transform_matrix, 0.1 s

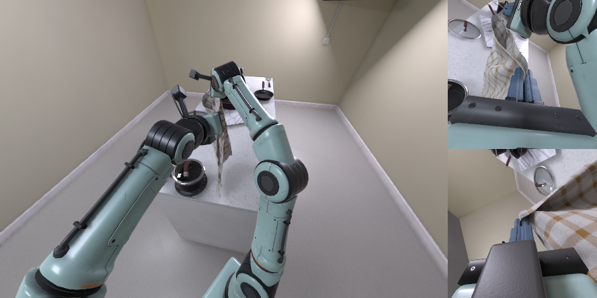R 462 -504 1376, 75 -49 -45, -29 38 -88, 2. L 289 -343 1372, 35 -88 -34, -81 -46 36, 7. Camera 10 -61 1623, 48 -54 -69, -75 -67 0
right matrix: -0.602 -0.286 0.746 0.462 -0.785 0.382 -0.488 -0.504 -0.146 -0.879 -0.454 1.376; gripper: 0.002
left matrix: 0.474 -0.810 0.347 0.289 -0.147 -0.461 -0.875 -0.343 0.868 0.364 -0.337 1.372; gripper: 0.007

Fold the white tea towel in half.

right matrix: -0.598 -0.262 0.758 0.485 -0.779 0.413 -0.472 -0.488 -0.189 -0.872 -0.451 1.374; gripper: 0.000
left matrix: 0.467 -0.800 0.376 0.303 -0.137 -0.486 -0.863 -0.335 0.874 0.351 -0.337 1.370; gripper: 0.006
